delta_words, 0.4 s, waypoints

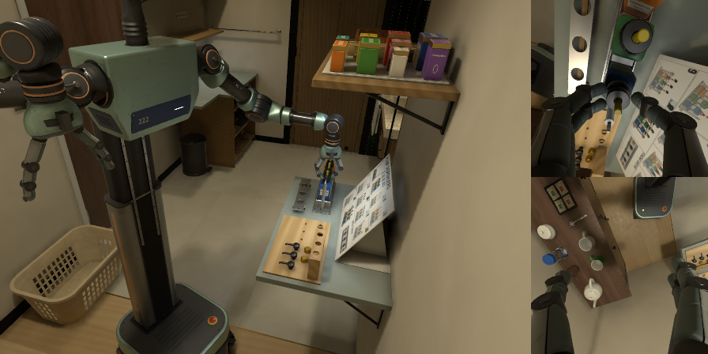R -357 331 554, 0 100 0, 57 0 82, 126, tips 0 -75 146, 12 74 147, -12 74 147. L 287 729 1269, 0 100 0, 100 0 -5, 32, tips 0 24 145, 12 -24 146, -12 -25 146. Base. Camera 882, 1 51 86, 100 -3 0

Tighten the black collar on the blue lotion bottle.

R right 0 L left 1 up 6 away 1 ccw 45 open 1t500502500i500500500m500501501 B500500500
